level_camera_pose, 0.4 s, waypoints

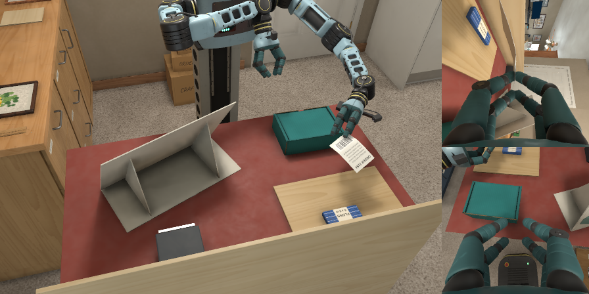R 172 768 1088, 22 79 -58, -94 1 -34, 23, tips 18 -19 132, 19 19 132, -19 19 131, -19 -19 131. L 361 815 834, -53 14 -84, -8 -99 -12, 0, tips 19 5 129, 19 -5 130, -19 -5 131, -19 5 131. Base. Camera 975, 0 72 69, 100 0 0
R543692522522579442406501466023t500500500i500500500m500500500r500500500 L590704458447514416492401488000t500500500i500500500m500500500r500500500 B500500500

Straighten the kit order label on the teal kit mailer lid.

R544692523522579442406501465023t500500499m500501500r500499500 L591703459448514415492401488000t500476484i500538468m500540465r500460465
